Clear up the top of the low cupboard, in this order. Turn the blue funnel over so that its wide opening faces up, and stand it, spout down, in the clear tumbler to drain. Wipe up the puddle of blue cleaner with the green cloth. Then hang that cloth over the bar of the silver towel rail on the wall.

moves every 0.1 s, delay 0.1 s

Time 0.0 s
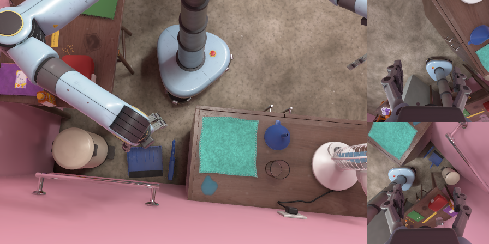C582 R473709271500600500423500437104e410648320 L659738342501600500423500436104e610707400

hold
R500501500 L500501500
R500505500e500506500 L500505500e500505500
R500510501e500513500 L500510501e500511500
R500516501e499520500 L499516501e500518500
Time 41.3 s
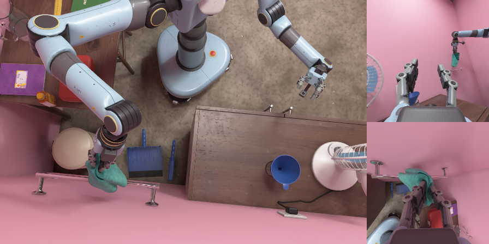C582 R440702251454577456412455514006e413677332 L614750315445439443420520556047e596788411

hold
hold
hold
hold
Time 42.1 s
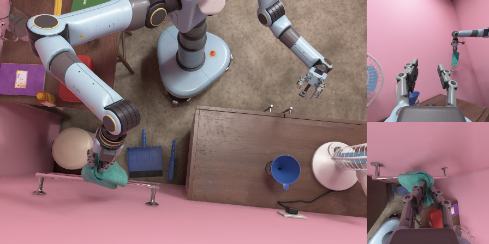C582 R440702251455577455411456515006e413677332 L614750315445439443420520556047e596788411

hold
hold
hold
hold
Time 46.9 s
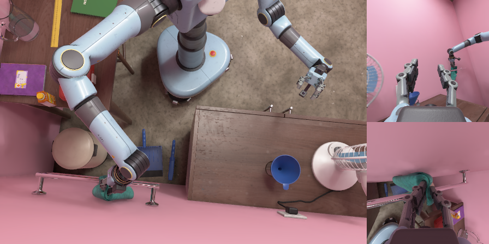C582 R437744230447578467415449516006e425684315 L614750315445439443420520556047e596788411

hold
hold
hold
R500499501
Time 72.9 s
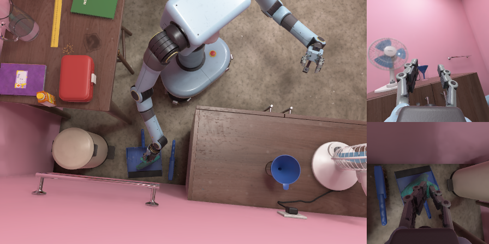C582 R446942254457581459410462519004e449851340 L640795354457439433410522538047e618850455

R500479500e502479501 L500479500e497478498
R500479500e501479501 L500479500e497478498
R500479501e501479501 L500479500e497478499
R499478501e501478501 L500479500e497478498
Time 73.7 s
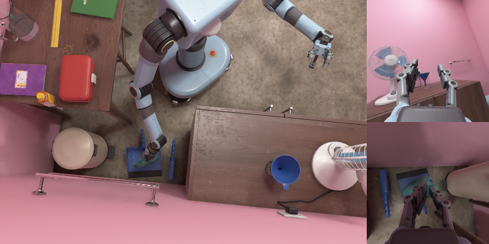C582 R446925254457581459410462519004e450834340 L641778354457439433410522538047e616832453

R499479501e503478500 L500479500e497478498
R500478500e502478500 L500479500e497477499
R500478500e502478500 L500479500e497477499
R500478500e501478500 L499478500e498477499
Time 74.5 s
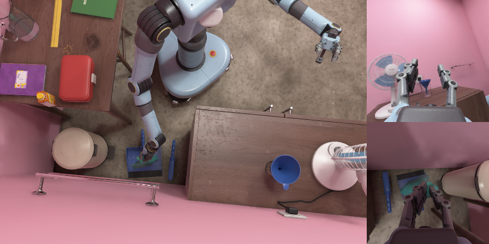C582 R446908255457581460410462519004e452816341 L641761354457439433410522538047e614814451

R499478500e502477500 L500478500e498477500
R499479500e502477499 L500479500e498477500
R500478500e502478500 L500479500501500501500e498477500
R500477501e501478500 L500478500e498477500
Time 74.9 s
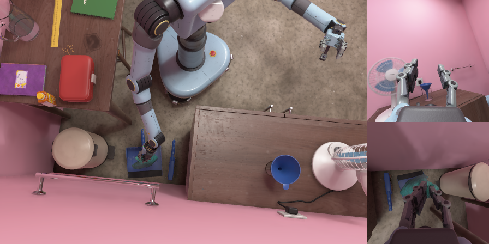C582 R445899255457581460410462519004e452807341 L641752354457440433410521538047e613805451

R499478502501500501500e502477500 L500478501e498477499
R499479501e503477500 L500478500e499477499
R500480500e504478499 L500480500e498478499
R500482500e505478498 L500483500e498478499
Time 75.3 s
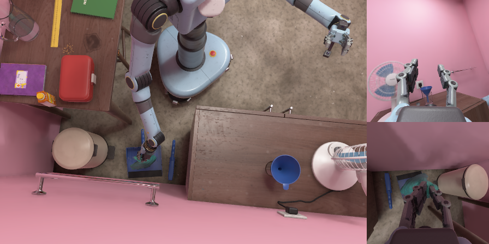C582 R445890255457581460410461519004e453798341 L641744354458440432410520538047e613795451

R500486501e507480497 L500487500e497481499
R500490500e505485498 L500490500e498486499
R500494500e502492500 L500494500e499492500
hold
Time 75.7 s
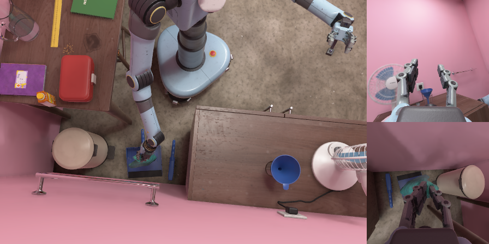C582 R445886255457581460410461519004e456790339 L641739354458440432410520538047e612788450

R500498500
hold
hold
hold
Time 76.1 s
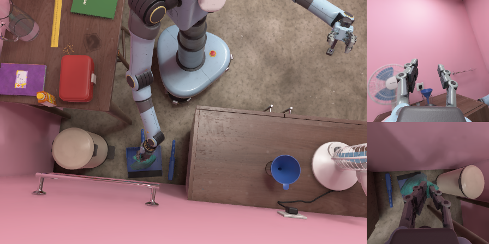C582 R445885255457581460410461519004e456790339 L641739354458440432410520538047e612787450

hold
hold
hold
hold
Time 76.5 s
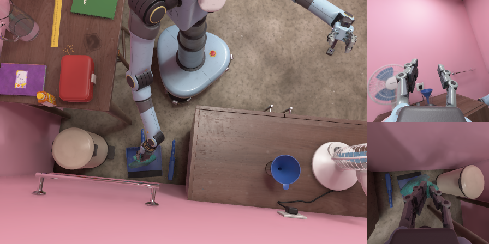C582 R445885255457581460410461519004e455790339 L641739354458440432410520538047e612787450

hold
hold
hold
hold
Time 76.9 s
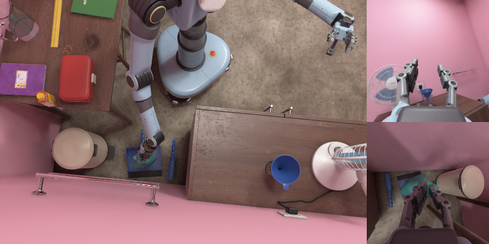C582 R445885255457581460410461519004e455790339 L641739354458440432410520538047e612787450

hold
hold
hold
hold
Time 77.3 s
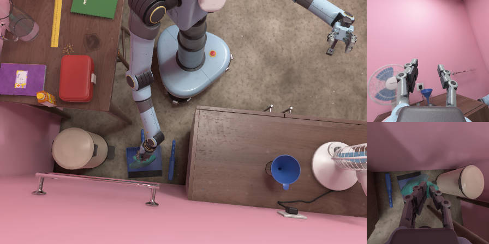C582 R445885255457581460410461519004e455790339 L641739354458440432410520538047e612787450

hold
hold
hold
hold
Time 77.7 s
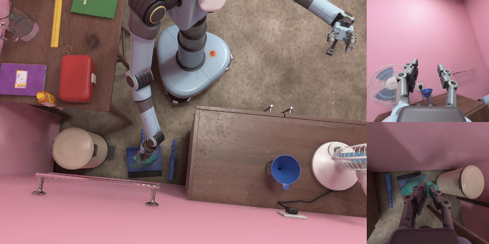C582 R445885255457581460410461519004e455790339 L641738354458440432410520538047e612787450

hold
hold
hold
hold
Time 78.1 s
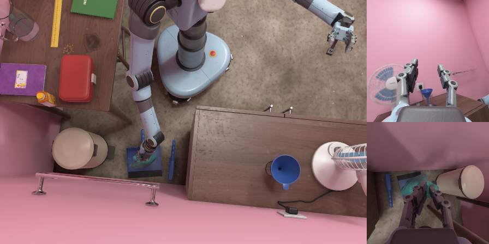C582 R445885255457581460410461519004e455790339 L641738354458440432410520538047e612787450

hold
hold
hold
hold
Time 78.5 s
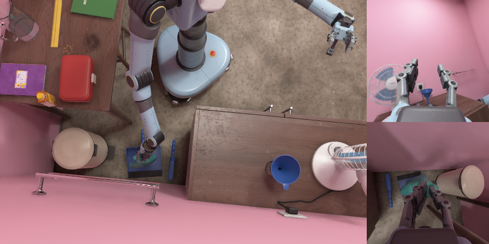C582 R445885255457581460410461519004e455790339 L641738354458440432410520538047e612787450

hold
hold
hold
hold
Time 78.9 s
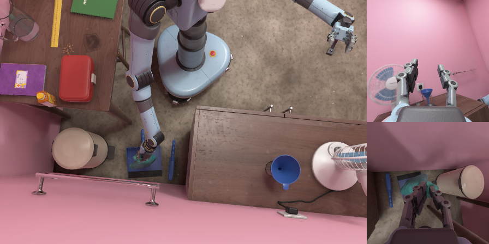C582 R445885255457581460410461519004e455790339 L641738354458440432410520538047e612787450

hold
hold
hold
R498495497499501500500 L500500500
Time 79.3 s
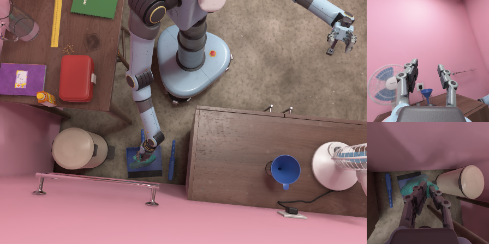C582 R445885255457581460410461519004e455790339 L641738354458440432410520538047e612787450

R495488493499503499500 L500501498500500499500
R490475485498506498500 L499501496500499498500
R487464479496509498500 L499501493499498497500
R485454475496510497500 L499502491499497496500
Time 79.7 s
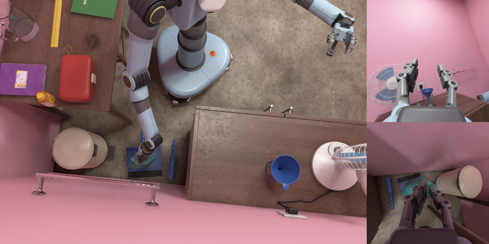C582 R442879251456581461410463525004e452788339 L641739353457440432410522538047e612787449

R487450476496511496500 L499504487499497495500
R491446478497510495500 L498504484500496494500
R495444481498509495500 L497504481500496493500
R500442486499507495500 L497505480499495493500
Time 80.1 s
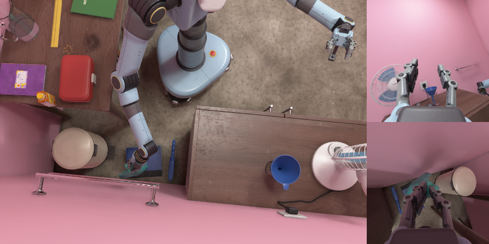C582 R438858242455581463413470539004e442782335 L640740347456443431410529533047e611787444

R504442491500506495500 L496505478499495492500
R508442496502505495500 L495505477499496492500
R511442502503503496500 L495504477499496491500
R515443508505501497500 L494505477499496491500
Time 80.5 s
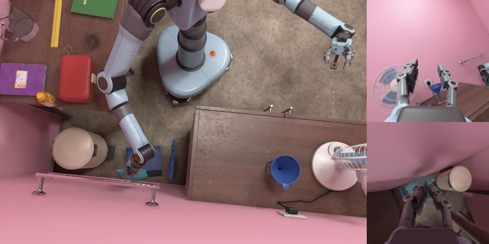C582 R440835240458585467414475545004e431773331 L638743338454446429412539527047e610786436

R517445514506499498500 L493504477500496492500
R517448521508498499500 L492503478500497492500
R517450527509496501500 L492503478500497492500
R515452532510495503500 L491503478499497491500
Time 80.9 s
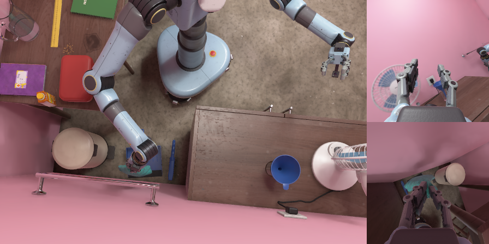C582 R446813246461588473412473540004e421761327 L635744328451451428416550522047e609785428

R514454535511494504500 L490503478499498492500
R512456536510494505500 L490502479500498492500
R510458534509495506500 L489502479500498492500
R509460526506496504500 L488501479500498491500
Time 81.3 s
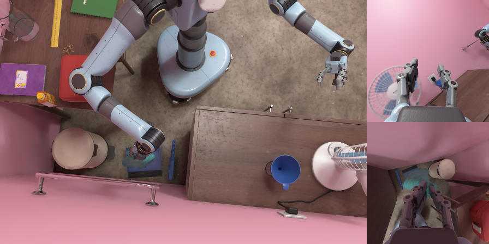C582 R452795260457588480411463529004e415747323 L631746319448456427422559519047e608782421

R510461518 L488502479499499492500
R511458514501499500500 L487501480499499492500
R512454516 L487502480500500492500
R511451523500501501500e495425493 L486500481500500491500
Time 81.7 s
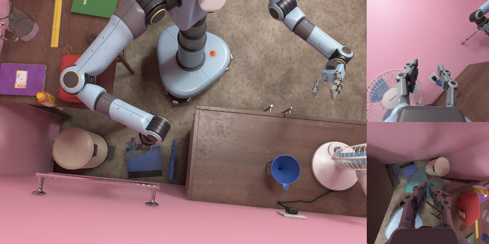C582 R456779268456588482412460524004e413733319 L626746311445461427429568517047e606779414

R509451531500502502500e498433495 L486501481500500491500
R506453538502502504500e501454498 L485500482499500492500
R502457540503503505500e502458502 L484500482499500492500
R498463539502504507500 L483501482499500492500
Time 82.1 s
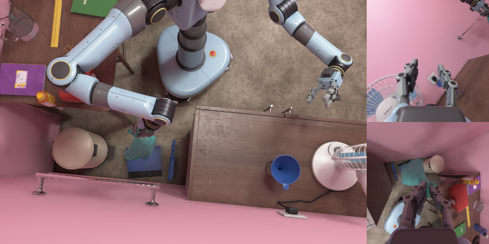C582 R459760281452586483414457525004e412711317 L620747303440467427438576517047e605775407

R497466535501505507500 L484500483499501492500
R497469521500505505500 L483499483499501492500
R496471502498505502500 L482500483500501491500
R494468481494505500500 L481500483500501491500
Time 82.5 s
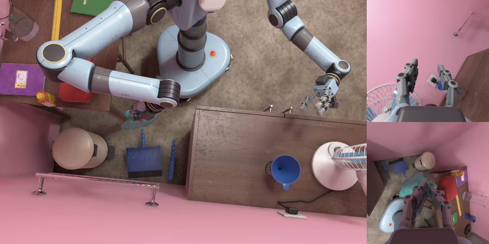C582 R458747292444581486419449530004e414690320 L613747296436473428447583516047e603772401

R493464467492505499500 L481500485499502491500
R491460460490505499500 L480499486499502491500
R490457459489504499500 L481499486499502491500
R488454461488503499500 L481499486499502492500
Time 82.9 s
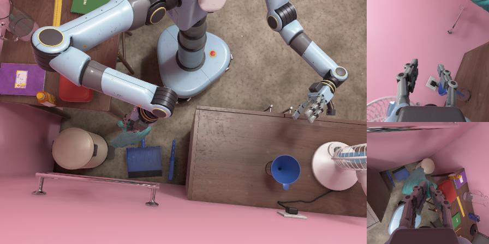C582 R455732280444581482421454541004e416678324 L605747289431480430458589516047e600768395

R487452463488503499500 L480499487498503492500
R486450467488503500500 L479499488498503491500
R485448470488503500500 L479499488499503491500
R484446474488503500500 L480499489499503491500
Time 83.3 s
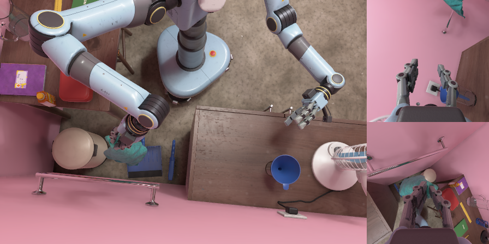C582 R449713266443578473423462551004e419667330 L597747284426487434470594515047e598763390

R483445477488502500500 L480499490499503492500
R483444480488502500500 L483499492499502493500
R482444484488502500500 L485499493499502494500
R483446488488502501500 L488499495499502495500
